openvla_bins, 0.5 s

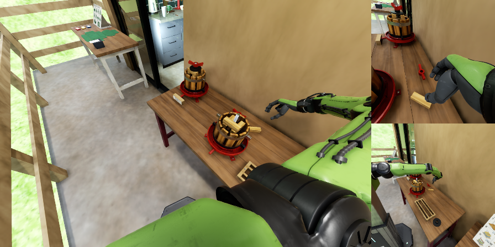R 492 -56 717, -38 57 73, -1 -79 62, 43, tips 14 18 124, 24 76 126, 6 75 125, -10 40 66. Base. Head -23 53. Camera 719, 0 -61 -80

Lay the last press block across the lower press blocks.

128 153 160 128 128 128 115 128 128 128 128 128 128 128 128 128 128 128 128 128 128 128 128 128
